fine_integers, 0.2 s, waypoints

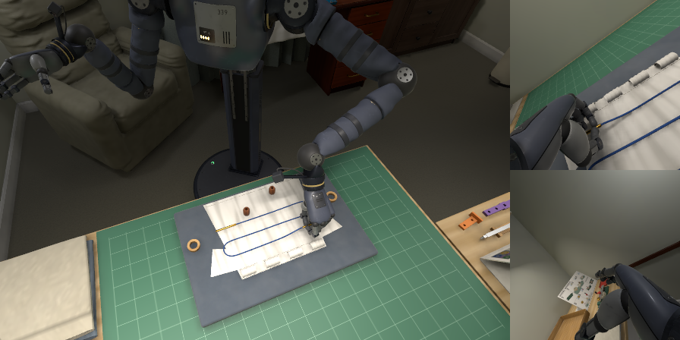R 511 -336 402, 89 41 -19, 43 -89 12, 96, tips 15 -12 123, 21 106 124, 4 106 125, -13 107 122, -28 104 102. L 487 374 34, 6 -8 -99, -81 -59 0, 0, tips 17 -37 106, 19 -53 108, 6 -44 68, -10 -40 61, -21 -40 55. Base. Camera 906 328 817, -59 -16 -79, -26 97 0
51065,-33633,40167,-21978,-6230,-18674,9600,1494,-1202,12307,2112,10564,12424,395,10633,12532,-1255,10668,12163,-2815,10436,10223,48737,37419,3352,27535,-14037,1410,0,1746,-3734,10572,1894,-5317,10762,620,-4362,6837,-982,-4019,6099,-2146,-4021,5534,0,0,0

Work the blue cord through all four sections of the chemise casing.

51067,-33642,40156,-21978,-6230,-18673,9600,1492,-1200,12307,2113,10562,12425,393,10631,12533,-1256,10666,12164,-2816,10434,10224,48718,37448,4024,27542,-14043,1404,43,1846,-4334,10272,2029,-4729,10444,617,-4362,6618,-985,-4121,5886,-2139,-4100,5382,-1,0,-5
